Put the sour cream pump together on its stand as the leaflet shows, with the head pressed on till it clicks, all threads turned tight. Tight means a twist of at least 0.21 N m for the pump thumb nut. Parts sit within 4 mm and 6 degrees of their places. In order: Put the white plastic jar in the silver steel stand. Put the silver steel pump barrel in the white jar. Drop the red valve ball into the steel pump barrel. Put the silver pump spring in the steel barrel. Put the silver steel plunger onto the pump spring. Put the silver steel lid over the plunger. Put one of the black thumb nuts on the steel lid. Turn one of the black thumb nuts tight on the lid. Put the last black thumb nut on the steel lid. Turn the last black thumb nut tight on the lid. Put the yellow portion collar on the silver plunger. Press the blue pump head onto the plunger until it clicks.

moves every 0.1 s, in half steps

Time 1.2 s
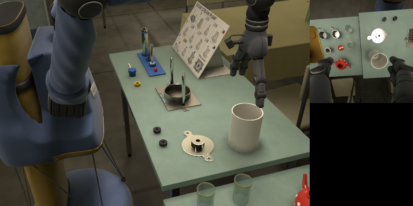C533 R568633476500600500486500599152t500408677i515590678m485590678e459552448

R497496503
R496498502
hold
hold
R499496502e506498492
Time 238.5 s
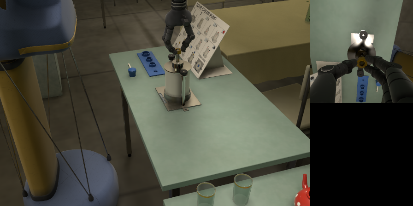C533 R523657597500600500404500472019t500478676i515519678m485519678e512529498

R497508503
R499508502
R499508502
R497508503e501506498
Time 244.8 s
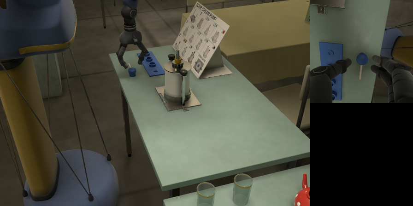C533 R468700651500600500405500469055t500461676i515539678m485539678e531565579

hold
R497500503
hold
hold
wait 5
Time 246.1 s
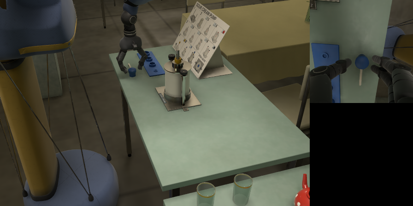C533 R467708651500600500404500472055t500461676i515539678m485539678e531572580

R496516502
hold
hold
R497498503t500503501i500496500m500495500
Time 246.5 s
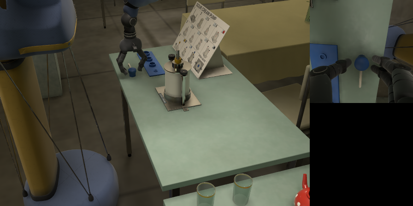C533 R467709651500600500404500472055t500461676i515539678m485538678e531574580

Rt500504501i500495500
Rt500504500i500495500m500495500
Rt500505500i500495500m500495500
Rt500505500i500495500m500495500
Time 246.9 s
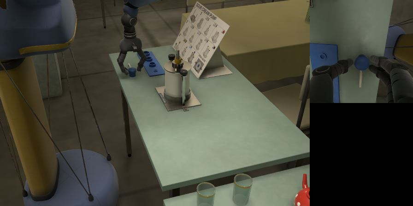C533 R467709651500600500404500472043t500466677i515533678m485532678e531574580

Rt500505500i500495500m500495500
Rt500505500i500495500m500495500
Rt500505500i500495500m500495500
Rt500501500i500495500m500499500
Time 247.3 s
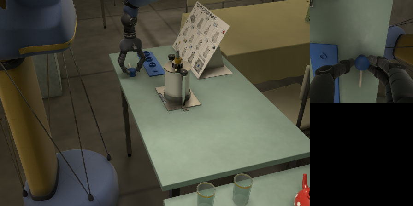C533 R467709651500600500404500472035t500470677i515527678m485528679e531574580

Rt500501500i500499500m500498500
Rt500512496i500492497m500491497
Rt500522492i500485495m500483494
Rt500522492i500485495m500483494
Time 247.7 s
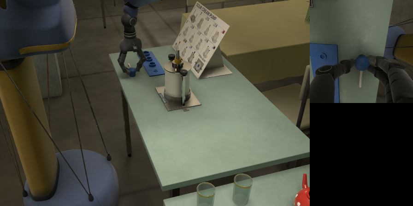C533 R467709651500600500404500472031t500472676i515526678m485527678e531574580

Ri500485495
Rm500483495
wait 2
R500480497
R506460492
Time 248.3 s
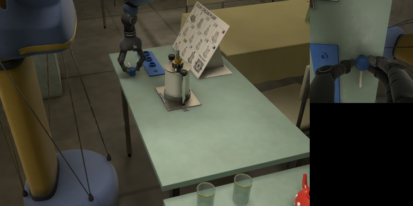C533 R467706651500600500404500472031t500472676i515526678m485527678e531573579

R517444483e505446465
R526438472500496500500
R534432458500480500500
R543432450499462502500t500522492i500484495m500482494
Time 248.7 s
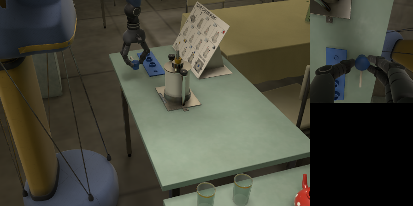C533 R474693643500600500407500463031t500472676i515526678m485527678e532560569

R549428447499450502500
R549428447499444502500t500524490i500482494m500480493e489420409
R547428445499440502500t500527489i500480493m500478492
R547428445499440502500t500528488i500478492m500477492
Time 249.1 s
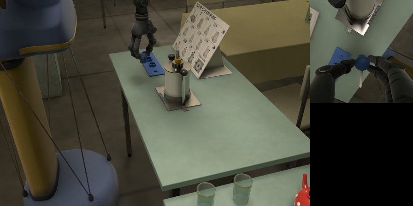C533 R485678631499600500431499428031t500473676i515526678m485527678e530544550

R549428447499440502500
R549428447499442502500
R549428447499442502500e465434410
R547428445499440502500e461434414
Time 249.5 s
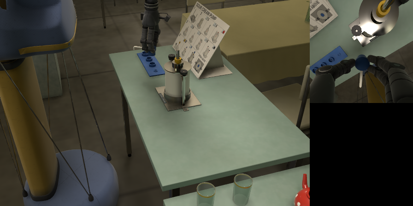C533 R494665620498600499463499407031t500473676i515526678m485527678e523529530

R547428445499440502500e458440419
R549430447499440502500
R550432445499442502500
R550436445498446499500
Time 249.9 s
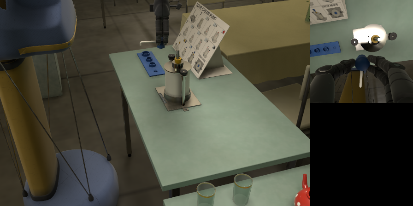C533 R505650608498600498507499400031t500473676i515526678m485527678e514517512

R549452447498460499500
R543470453499476502500e469486446
R532494464499488502500
R522510476498496499500
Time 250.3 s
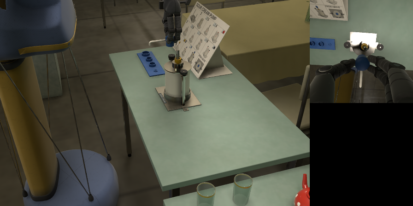C533 R514643597498600498528499404031t500473676i515526678m485527678e507513501

R510514488
R504506495t500522491i500482494m500480493
Rt500519493i500485495m500483494
hold
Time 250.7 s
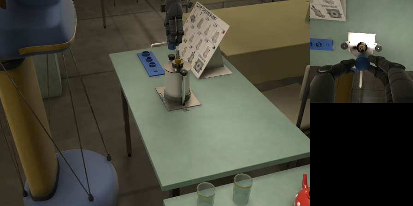C533 R516646595498600497528498404031t500473676i515526678m485527678e507515500

hold
R499498502
hold
hold
hold
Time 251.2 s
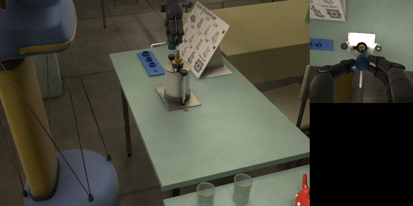C533 R516646595498600497528498404031t500473676i515526678m485527678e507515500

R502498504
R506498505
R509498505
R509498505
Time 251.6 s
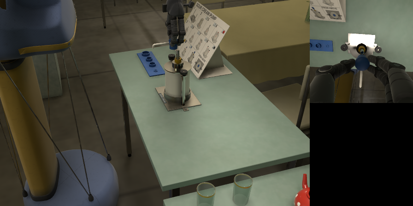C533 R518646596498600497528498404031t500473676i515526678m485527678e508515500

R506500505
R506500505
R508500506
R509498505
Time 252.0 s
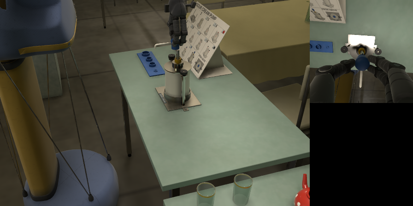C533 R520647596498600497528498404031t500473676i515526678m485527678e508516501

R509498505
R507500503
R506502505
R505502504
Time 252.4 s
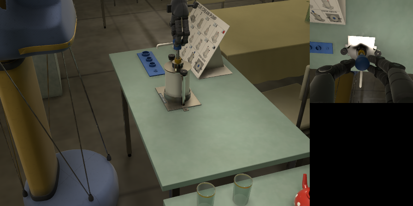C533 R522647597498600497528498404031t500473676i515526678m485527678e509516502

R502504504
R500508503
R499508502
R499508502
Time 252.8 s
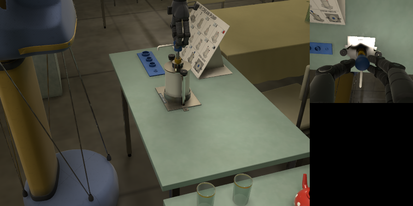C533 R523649597498600497528498404031t500473676i515526678m485527678e510518502

R497508503
R496508502
R497508500e501504498
R497510500t500521493i500483495m500482495
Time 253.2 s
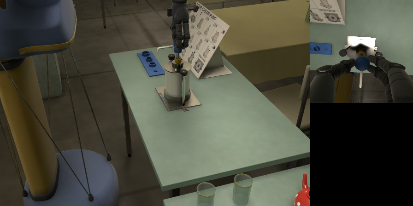C533 R523651597498600497528498404031t500473676i515526678m485527678e510519503

R497512503t500523491i500481493m500479493
R497494503t500526490i500479493m500477493
hold
hold
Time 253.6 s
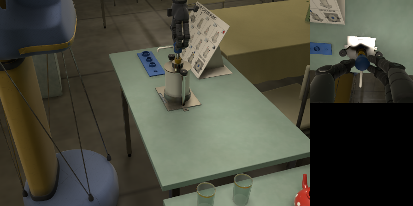C533 R523651597498600497528498404031t500473676i515526678m485527678e510518503

Rm500477492
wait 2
Rt500521493i500484495m500482494
R499498502t500519493i500485495m500483494
R499502502
R499504502
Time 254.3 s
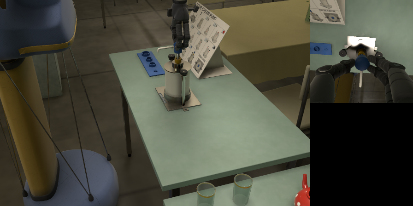C533 R523651597498600497528498404031t500472676i515526678m485527678e511519503

R496506502
R496508502t500521493i500484495m500482494
R497510500t500524491i500482494m500480493
R497512500t500526490i500479493m500478493
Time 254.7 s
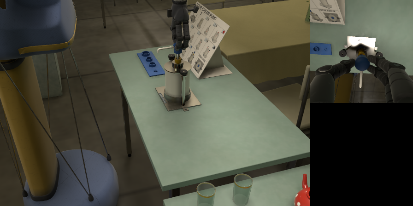C533 R523652597498600497528498404031t500473676i515525677m485527678e511519503

R496514502t500528489i500478492m500477492
R496518502
R497518500
R497516500
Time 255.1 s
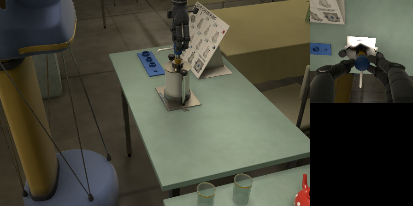C533 R523653597498600497528498404030t500473676i515525677m485526677e511520503

R497518500
R499498502
R497498500
hold
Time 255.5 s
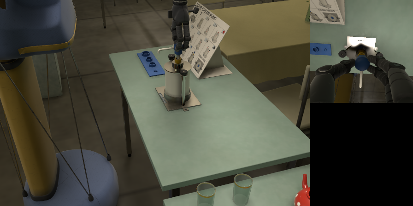C533 R523653597498600497528498404030t500473676i515525677m485526678e511520503

hold
hold
hold
R497498503
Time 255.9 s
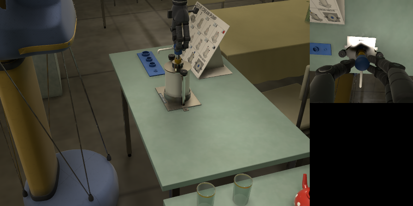C533 R523653597498600497528498404030t500473676i515525677m485526678e511520503

hold
hold
R497498500
hold
R497498503
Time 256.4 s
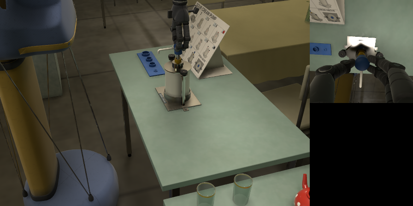C533 R523653597498600497528498404030t500473676i515525677m485526678e511520503

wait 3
Rt500520492i500485495m500484495
R497498500t500506498i500496499m500495499
R496500499t500499500i500501500m500501500
Rt500498500i500502500m500502500
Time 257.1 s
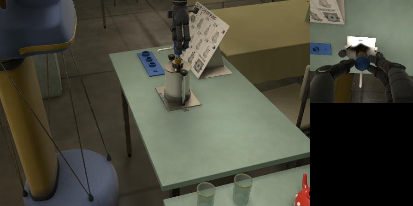C533 R523653597498600497528498404032t500472676i515526677m485527678e511520503

Rt500497500i500503500m500503500
Rt500496500i500504500m500504500
Rt500486500i500514500m500514500
Rt500485500i500516500m500515500
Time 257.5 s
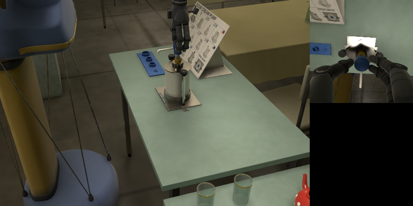C533 R523653597498600497528498404041t500467676i515530678m485531678e511520503

hold
Ri500507500
hold
hold
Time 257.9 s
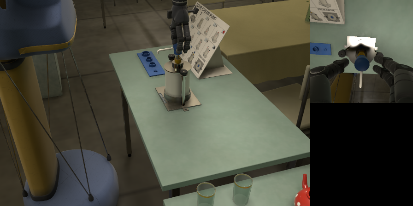C533 R523653597498600497528498404069t500454676i515545678m485545678e511520503

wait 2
R497496503
R496494502
R496486502
R497466500
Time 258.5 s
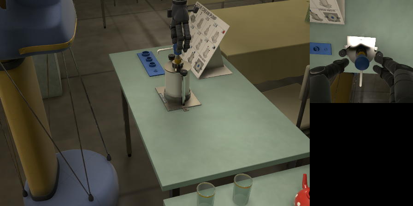C533 R523651597498600497528498404069t500454676i515545678m485545678e511520503

R499444502
R497426503
R497414503e473452489
R497416503e472452490
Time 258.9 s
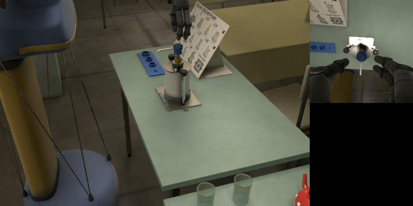C533 R523635597499600498528498404069t500454676i515545678m485545678e506511500

R497424503e475460493
R497442503
R499456502
R499476502
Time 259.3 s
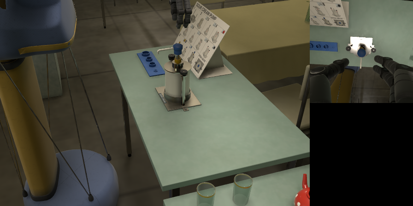C533 R523624597498600498528498404069t500454676i515545678m485545678e502504499

R499486502
hold
R496494502
hold
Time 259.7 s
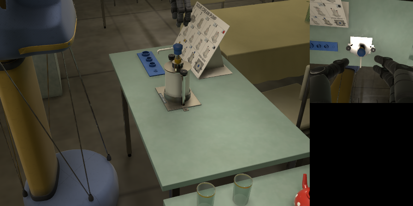C533 R523623597498600497528498404069t500454676i515545678m485545678e501503499

hold
hold
hold
hold
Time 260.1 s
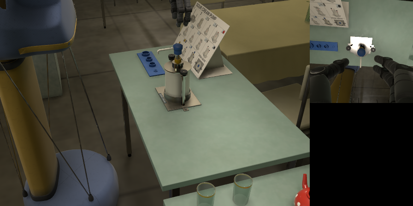C533 R523623597498600497528498404069t500454676i515545678m485545678e501503499

R497498503
hold
hold
hold
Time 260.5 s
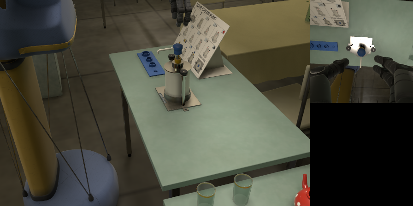C533 R523623597498600497528498404069t500454676i515545678m485545678e501503499

done
